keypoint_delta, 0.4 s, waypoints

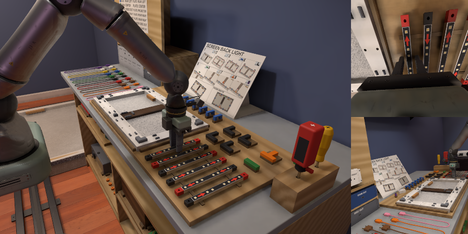R 2 463 728, 0 100 0, 52 0 -85, 30. Camera 502, 0 44 90, 100 0 0

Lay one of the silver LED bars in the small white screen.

R500503500516500475485500525
